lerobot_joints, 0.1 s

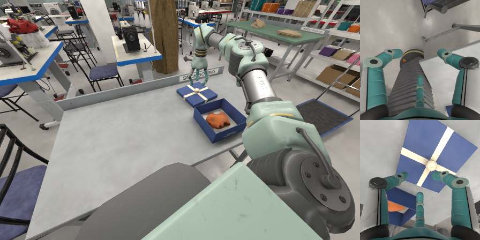R joints 104 43 -110 40 -111 111 -125, 597 -501 125, 0 1 -100, -10 -99 -1, 57, tips 0 -37 147, 32 19 147, -32 18 147. L joints 120 75 -99 99 -132 139 -28, 403 471 210, 0 1 -100, 100 -2 0, 82, tips 0 49 146, 42 -25 146, -43 -25 146. Torso joints 271. Base. Head -33 47. Camera 93 -47 505, 57 -37 -74, -54 -84 0
{"right_j1.pos": 103.8, "right_j2.pos": 43.4, "right_j3.pos": -110.2, "right_j4.pos": 40.1, "right_j5.pos": -111.1, "right_j6.pos": 110.8, "right_j7.pos": -125.0, "right_grip.pos": 40, "right_thumb_x.pos": 0.0, "right_thumb_y.pos": -36.7, "right_thumb_z.pos": 147.0, "right_index_x.pos": 31.7, "right_index_y.pos": 18.6, "right_index_z.pos": 146.6, "right_middle_x.pos": -31.9, "right_middle_y.pos": 18.2, "right_middle_z.pos": 146.6, "left_j1.pos": 120.1, "left_j2.pos": 74.8, "left_j3.pos": -99.0, "left_j4.pos": 99.5, "left_j5.pos": -132.2, "left_j6.pos": 139.0, "left_j7.pos": -28.4, "left_grip.pos": 58, "left_thumb_x.pos": 0.0, "left_thumb_y.pos": 49.1, "left_thumb_z.pos": 146.5, "left_index_x.pos": 42.1, "left_index_y.pos": -24.8, "left_index_z.pos": 146.3, "left_middle_x.pos": -42.8, "left_middle_y.pos": -24.8, "left_middle_z.pos": 146.5, "t1.pos": 270.5, "forward.pos": 0.0, "left.pos": 0.0, "turn_left.pos": 0.0, "pan.pos": -33.0, "tilt.pos": 47.0}

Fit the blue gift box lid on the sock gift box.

{"right_j1.pos": 104.3, "right_j2.pos": 43.7, "right_j3.pos": -110.3, "right_j4.pos": 41.6, "right_j5.pos": -111.4, "right_j6.pos": 110.9, "right_j7.pos": -124.0, "right_grip.pos": 41, "right_thumb_x.pos": 0.0, "right_thumb_y.pos": -36.4, "right_thumb_z.pos": 146.2, "right_index_x.pos": 32.5, "right_index_y.pos": 18.3, "right_index_z.pos": 146.8, "right_middle_x.pos": -31.8, "right_middle_y.pos": 18.9, "right_middle_z.pos": 147.1, "left_j1.pos": 120.1, "left_j2.pos": 75.3, "left_j3.pos": -99.1, "left_j4.pos": 99.3, "left_j5.pos": -132.2, "left_j6.pos": 138.9, "left_j7.pos": -28.9, "left_grip.pos": 58, "left_thumb_x.pos": 0.0, "left_thumb_y.pos": 49.9, "left_thumb_z.pos": 146.2, "left_index_x.pos": 42.2, "left_index_y.pos": -24.9, "left_index_z.pos": 146.2, "left_middle_x.pos": -42.8, "left_middle_y.pos": -24.9, "left_middle_z.pos": 146.4, "t1.pos": 270.6, "forward.pos": 5.9, "left.pos": -40.3, "turn_left.pos": 1.2, "pan.pos": -32.9, "tilt.pos": 47.0}
